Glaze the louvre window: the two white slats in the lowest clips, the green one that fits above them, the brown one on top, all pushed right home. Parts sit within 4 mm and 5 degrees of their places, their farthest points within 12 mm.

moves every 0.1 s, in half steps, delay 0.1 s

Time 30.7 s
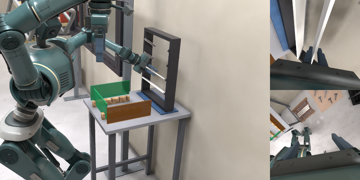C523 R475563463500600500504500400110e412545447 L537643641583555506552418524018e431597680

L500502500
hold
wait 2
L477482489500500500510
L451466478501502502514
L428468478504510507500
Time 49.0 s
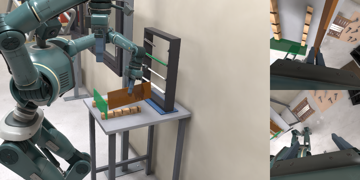C523 R475563463500600501505501400110e412545447 L497652588480596482552495415006e461590658

L500440522492470479500e449482541
L500440522492470479500e447480538
L501440524492470479500
L504440525492470479500
L505442527492470479500
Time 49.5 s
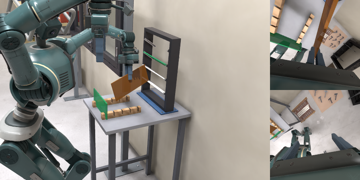C523 R475563463500600501504501400110e412545447 L497636594505596473571477433006e446584669

L508442529493470477500
L511444530494470479500
L513444531492470479500
L516444532492470479500
L518446536493470477500
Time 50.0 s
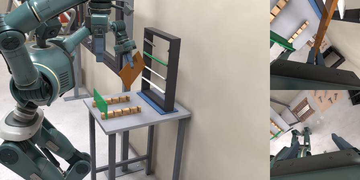C523 R475563463500600501504501400110e412545447 L500620602534590472581457461006e435584675

L519446538493470477500
L522448538492470479500e471498510
L525448541492470479500e475496508
L528450542494470479500
L529450544494470479500
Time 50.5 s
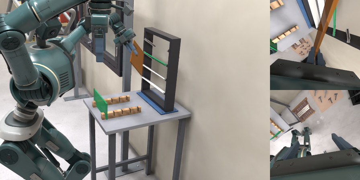C523 R475563463500600500504500400110e412545447 L505608611556580479579441485006e427584678

L529452544493470477500
L529450544493472477500
L529450544494472479500
L528452542494470479500
L524456539495474480500
